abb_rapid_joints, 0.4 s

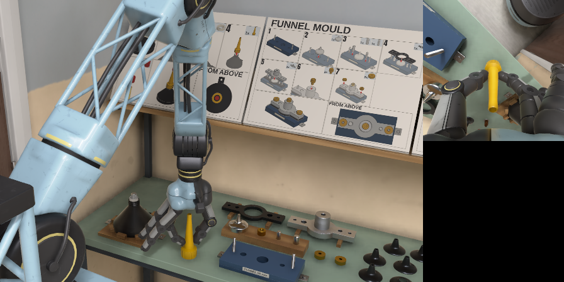R joints 12 39 19 119 -27 27 -105, 623 40 875, 0 0 -100, -68 73 0, 16, tips 0 -22 175, 30 118 162, 0 18 178, -30 116 164. Torso joints 540. Camera -384 -530 1607, 83 42 -37, 46 -88 3
MoveAbsJ [12.0,38.5,19.4,118.8,-27.2,26.7,-105.0], vmax, fine, tool0;
g_MoveTo 16.0;
Set_thumb [0.0,-21.5,175.3];
Set_index [30.3,118.5,161.8];
Set_middle [0.0,17.8,177.6];
Set_ring [-30.3,116.2,164.3];
Set_torso [540.3];

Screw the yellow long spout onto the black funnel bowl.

MoveAbsJ [12.7,37.1,21.0,118.8,-26.8,28.4,-106.4], vmax, fine, tool0;
g_MoveTo 0.9;
Set_thumb [0.0,-1.0,166.6];
Set_index [30.3,105.8,170.1];
Set_middle [0.0,-12.4,162.4];
Set_ring [-30.3,108.8,169.6];
